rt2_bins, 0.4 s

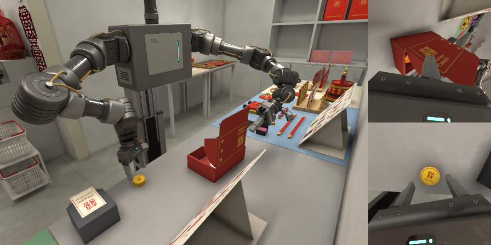R 275 -316 61, 8 3 -100, 36 -93 0, 76. L 537 121 169, -22 -79 -58, 2 -59 80, 0. Base. Camera 885 -626 577, -65 63 -43, 71 71 -4

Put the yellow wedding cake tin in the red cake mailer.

0 130 128 99 128 129 128 80 128 128 128 128 128 128 255 128 128 128
